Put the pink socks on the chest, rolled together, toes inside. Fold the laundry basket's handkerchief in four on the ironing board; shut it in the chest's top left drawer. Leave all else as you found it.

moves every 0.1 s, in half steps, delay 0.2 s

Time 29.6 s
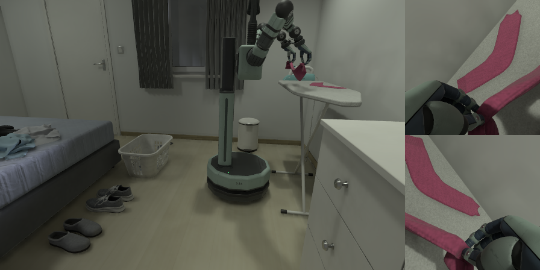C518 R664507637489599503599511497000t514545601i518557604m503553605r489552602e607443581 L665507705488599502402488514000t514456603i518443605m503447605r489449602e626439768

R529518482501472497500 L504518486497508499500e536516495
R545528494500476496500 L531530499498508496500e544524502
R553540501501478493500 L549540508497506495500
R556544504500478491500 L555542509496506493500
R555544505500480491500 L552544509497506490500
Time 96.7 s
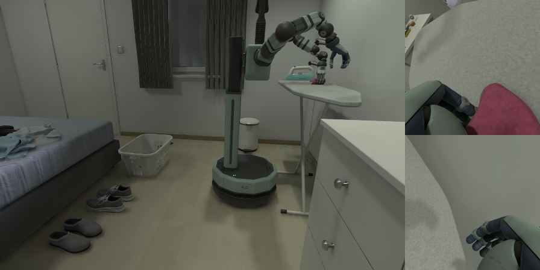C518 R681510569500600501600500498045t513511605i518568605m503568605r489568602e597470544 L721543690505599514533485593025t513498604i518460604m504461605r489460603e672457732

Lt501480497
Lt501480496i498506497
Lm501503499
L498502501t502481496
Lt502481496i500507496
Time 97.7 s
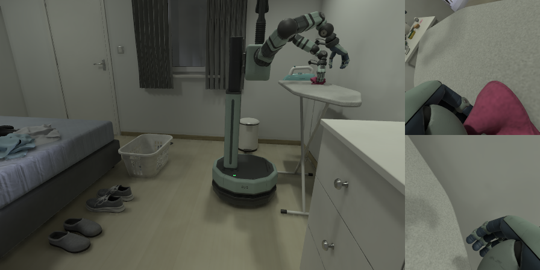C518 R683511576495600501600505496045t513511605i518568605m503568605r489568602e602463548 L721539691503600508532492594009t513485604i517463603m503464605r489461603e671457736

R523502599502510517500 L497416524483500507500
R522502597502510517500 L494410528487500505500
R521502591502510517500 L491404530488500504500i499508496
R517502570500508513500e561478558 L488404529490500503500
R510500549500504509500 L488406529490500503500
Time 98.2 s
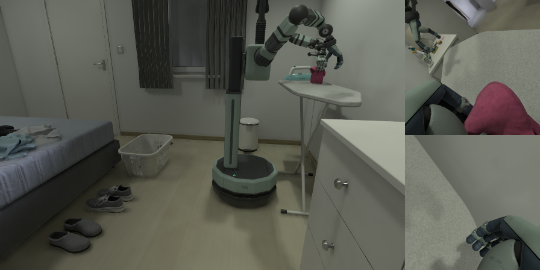C518 R689511601479598503597522486045t513511605i518568605m503568605r489568602e621447566 L720517697498600493532507594008t513484604i517463603m503463605r489462603e665455747

R504500525 L490420524490500503500i500509496
L493438517
L494462510496500502500
hold
Lt501483496
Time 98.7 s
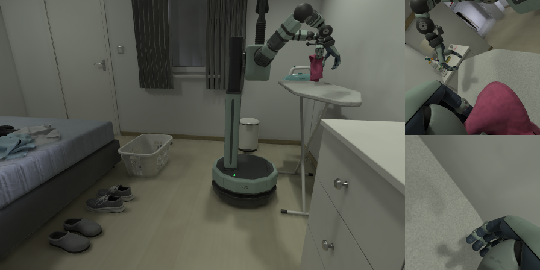C518 R691511608475597503595526484045t513511605i518568605m503568605r489568602e627446571 L718498703495599486532515594008t513484604i517463604m503463605r489462603e660453752

hold
hold
hold
hold
L496498497
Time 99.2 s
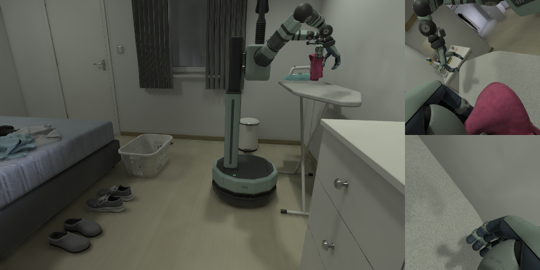C518 R691511608475597503595526485045t513511605i518568605m503568605r489568602e627446571 L718498703495599486532515594008t513484604i517463604m503463605r489462603e660453753

hold
hold
hold
hold
hold
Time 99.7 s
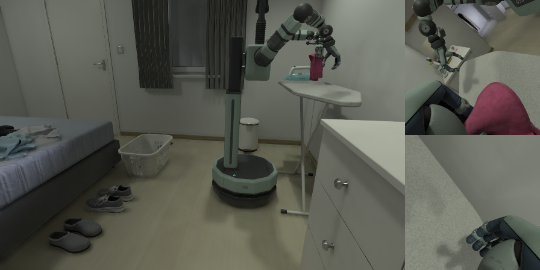C518 R691511608475597503595526485045t513511605i518568605m503568605r489568602e627446571 L718498703495599486532515594008t513484604i517463604m503463605r489462603e660453752

hold
hold
hold
hold
B497497502
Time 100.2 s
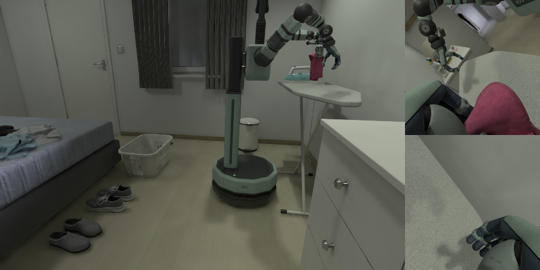C518 R691511608475597503595526485045t513511605i518568605m503568605r489568602e627446571 L718498703495599486532515594008t513484604i517463604m503463605r489462603e660453752

B492491507
B486484513
B480478519
B475472524
B470466529
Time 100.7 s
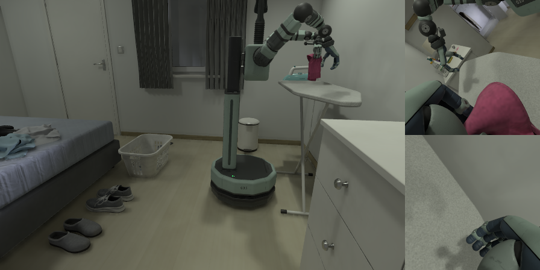C518 R687511607474597502596526488045t513511605i518568605m503568605r489568602e624446567 L711498702495599485529515595008t513484604i517463604m503463605r489462603e650453750

B466461532
L498500496 B462456536
B460453539
B457449542
B455448543
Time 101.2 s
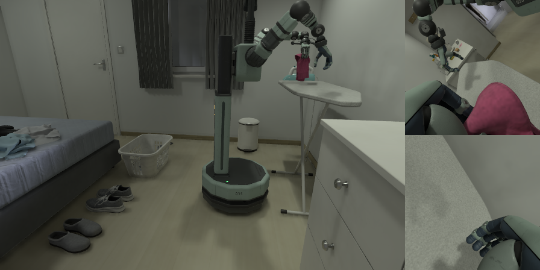C518 R672511601474597499597526500045t513511605i518568605m503568605r489568602e615446554 L684498699497599485516515597008t512484604i517463604m503463605r489462603e618453738

B455447544
B455447544
B455447543
B457449541
B460452540
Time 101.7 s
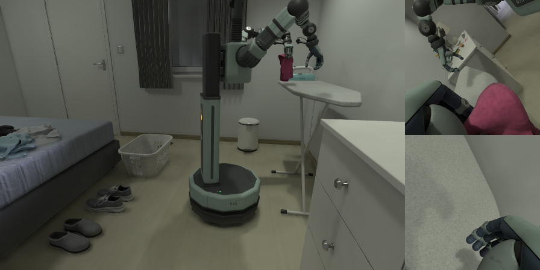C518 R654511591475597495595526516045t513511605i518568605m503568605r489568602e606446535 L650498689500599485500515599008t512483604i517463604m503463605r489462603e579453717

B462456537
B465461533
B470466529
B475470525
B479476520
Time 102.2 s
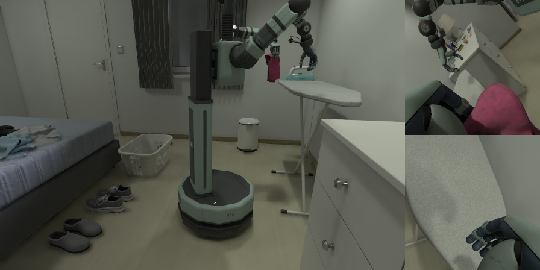C518 R641511580476597492592525529045t513511605i518568605m503568605r489568602e601446519 L624498677502599485487515598008t512483604i517463604m503463605r489462603e550454696

B485483514
B491490508
hold
B498496498
B495491494
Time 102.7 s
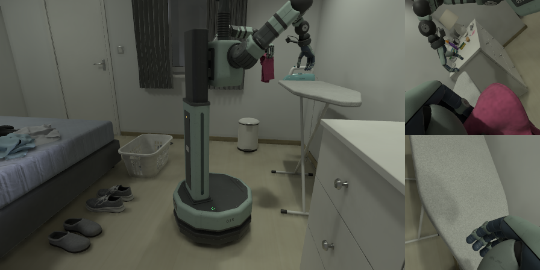C518 R637511575476597491591525533045t513511605i518568605m503568605r489568602e600446513 L616498671503599485483515597008t512483604i517463604m503463605r489462603e541454687

B492483490
B488476486
B485469482
B482463479
B480458476
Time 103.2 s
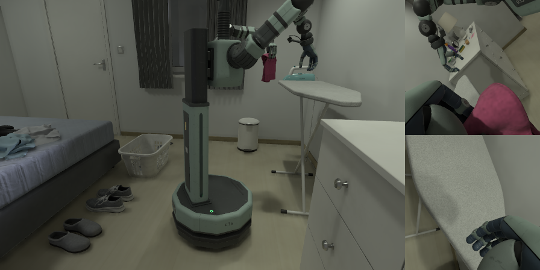C518 R636511560476597492592526529045t513511605i518568605m503568605r489568602e595446498 L618498656502599485487515598008t512483604i517463604m503463605r489462603e544453675

B477453472
B475449469
B473445468
B471441466
B470439464
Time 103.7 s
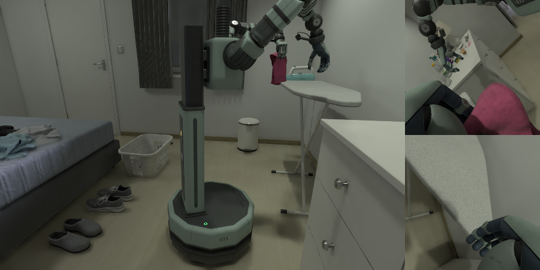C518 R630511519475597494595526519045t513511605i518568605m503568605r489568602e582446461 L622498617500599485497515599008t512483604i517463604m503463605r489462603e550453643

B469438462
B468437462
B468435462
B468436462
B468437462
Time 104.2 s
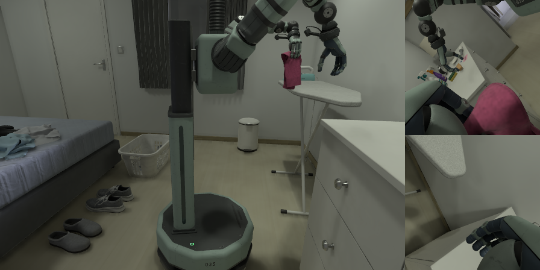C518 R614511465474597498597526506045t513511605i518568605m503568605r489568602e560446416 L621498563498599485511515598008t512483604i517463604m503463605r489462603e553453600

B469438463
B471441465
B473444467
B474448469
B476452472
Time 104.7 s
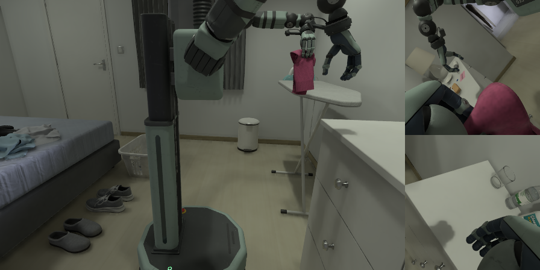C518 R593511416475597502596526492045t513511605i518568605m503568605r489568602e532446375 L613498512496599486524515596008t513483604i517463604m503463605r489462603e550453558

B479457475
B482462478
B485468481
B488475484
B491481488
